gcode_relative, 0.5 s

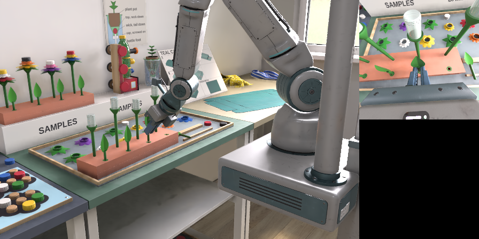R 513 134 873, 66 5 -75, 7 -100 -1, 7. Base. Camera -346 907 1267, 65 -70 -30, -73 -68 -1

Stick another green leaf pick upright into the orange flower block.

G91 G1 X0.4 Y-0.8 Z-5.1 A0.0 B0.0 C0.0 S5.5
